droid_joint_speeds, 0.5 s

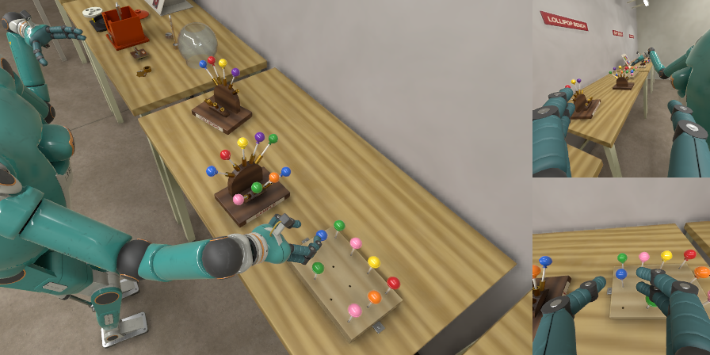R joints 55 30 51 87 36 -92 52, 624 -513 1008, 84 18 -51, 18 -98 -4, 41, tips 0 -30 145, 12 28 147, -12 29 147. L joints 17 29 82 130 -47 107 -119, 230 354 1116, 53 -85 -7, -84 -51 -18, 126, tips 0 75 145, 12 -74 147, -12 -74 147. Torso joints 448. Base. Camera 368 -861 1690, 28 59 -76, 90 -43 0

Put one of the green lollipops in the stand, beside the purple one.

[-0.08, 0.04, 0.12, -0.34, -0.01, 0.28, -0.28, 0.67, 0.000, 0.000, 0.000, 0.000, 0.000, 0.000, 0.000, 0.000, 0.000, 0.00, 0.00, 0.00, 0.00, 0.00, 0.00, 0.00, 0.00, 0.000, 0.000, 0.000, 0.000, 0.000, 0.000, 0.000, 0.000, 0.000, -0.001, 0.000, 0.000, 0.000]
